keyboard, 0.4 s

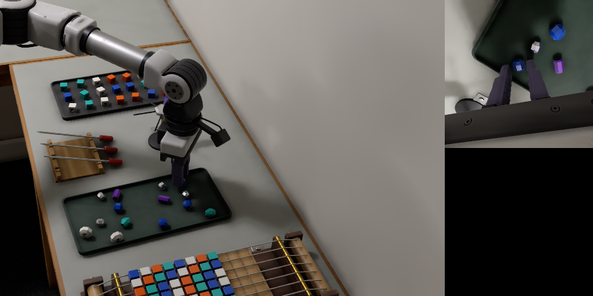R -19 898 999, 0 100 0, -29 0 -96, 23. Base. Camera 930, 5 64 77, 100 -7 0

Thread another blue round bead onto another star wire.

> f11
